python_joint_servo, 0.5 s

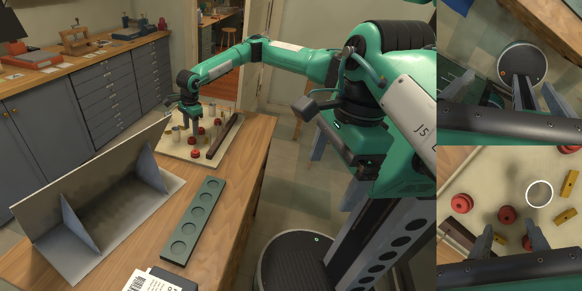R joints 88 57 -97 99 -92 81 6, 594 -343 73, 0 1 -100, 58 -81 -1, 52. L joints 111 54 -72 136 124 -104 88, 332 208 330, 0 0 -100, 0 -100 0, 110. Torso joints 648. Base. Camera 556 487 614, -8 -80 -60, -100 7 3
right.servo_j([1.544, 0.992, -1.699, 1.721, -1.603, 1.419, 0.111])
right.gripper.move(0.052)
left.servo_j([1.934, 0.949, -1.264, 2.381, 2.166, -1.810, 1.539])
left.gripper.move(0.110)
torso.move(0.648)
base.move(0.000, 0.000, 0.000)

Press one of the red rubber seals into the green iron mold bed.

right.servo_j([1.508, 0.977, -1.741, 1.711, -1.632, 1.352, 0.123])
left.servo_j([1.933, 0.949, -1.264, 2.382, 2.166, -1.809, 1.539])
